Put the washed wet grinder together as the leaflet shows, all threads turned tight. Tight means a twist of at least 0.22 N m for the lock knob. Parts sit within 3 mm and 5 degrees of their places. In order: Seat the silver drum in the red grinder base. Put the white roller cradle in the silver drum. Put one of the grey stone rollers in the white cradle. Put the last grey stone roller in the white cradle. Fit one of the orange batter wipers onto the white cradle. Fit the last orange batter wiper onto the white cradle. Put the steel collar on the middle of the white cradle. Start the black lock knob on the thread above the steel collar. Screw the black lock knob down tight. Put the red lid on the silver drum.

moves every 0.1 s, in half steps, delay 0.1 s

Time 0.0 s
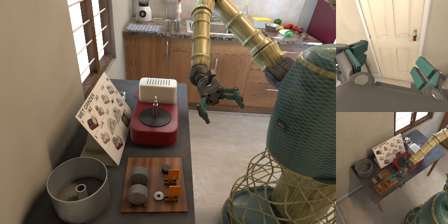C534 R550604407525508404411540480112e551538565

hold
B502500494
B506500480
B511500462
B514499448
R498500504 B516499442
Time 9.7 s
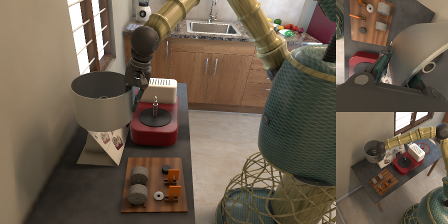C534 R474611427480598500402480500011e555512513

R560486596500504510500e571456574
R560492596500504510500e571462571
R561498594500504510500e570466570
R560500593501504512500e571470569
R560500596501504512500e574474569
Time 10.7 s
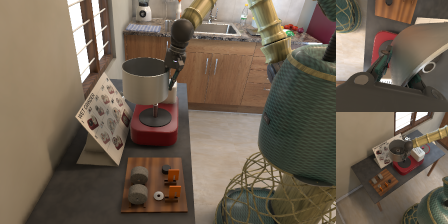C534 R505616475482598501402482507011e585503556

R545512567e560498542
R535514554501502512500
R526516540
R516514523
R509512508
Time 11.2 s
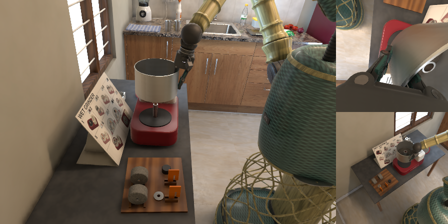C534 R516623492482598502402482508011e595506569

R504504502501500512500
R502496499
R500490500
R502490499
hold
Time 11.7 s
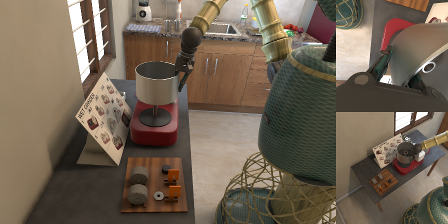C534 R517627493483599502402483508011e594506569

hold
hold
R500486500502500516500
R500488500502500519500
R498496501500500513500
R495506504499500506500
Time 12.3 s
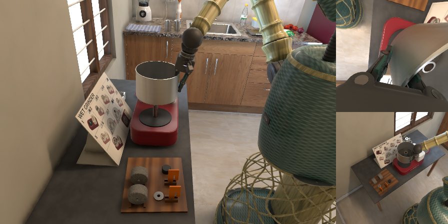C534 R516627493480598502402480508011e595505568

R492514506501500504500
R494512502501502507500
R502508499
R503504498
R503500500
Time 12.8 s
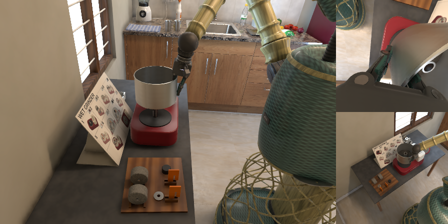C534 R515633494485599501402485509011e589509569

R500494500
hold
R500486500501500514500
hold
R502486499501500514500
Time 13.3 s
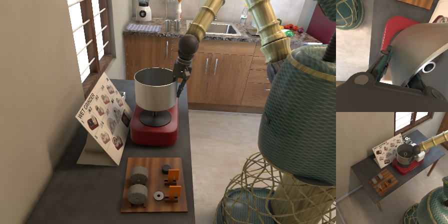C534 R515635494485599501402484509011e588509569

hold
hold
hold
R500488500
hold
R500486500
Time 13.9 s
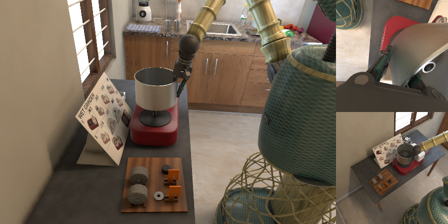C534 R515635494484599501402484509011e588508568

hold
hold
hold
R502494499e500496487
R502504499e495498484
R502510499e496496475
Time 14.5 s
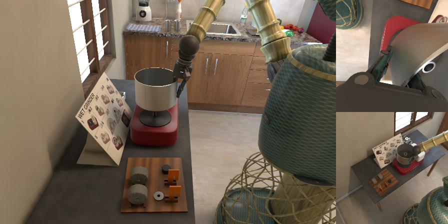C534 R515636494484599502402483509011e587509569

R502512499e497496474
R503510500e498492471
R503512500e498492471
R502510499e497492470
R503512500e497494470
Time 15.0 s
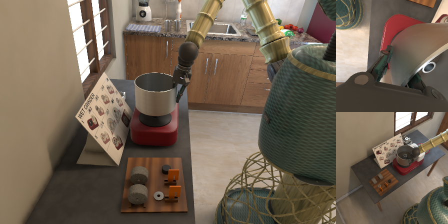C534 R515643494483599502402483509011e583510567

R502512499e498494468
R503510500e498494468
R503510500e497492467
R502510499e494492467
R502514499e493496465
